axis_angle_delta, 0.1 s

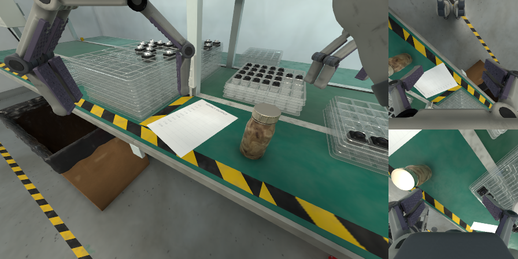R 390 -404 217, 0 0 -100, 0 -100 0, 120. L 343 17 257, 0 0 -100, 0 100 0, 120. Camera 166 -20 346, 73 -18 -65, -24 -97 0

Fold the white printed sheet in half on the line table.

right position: 0.1 0.1 0.0
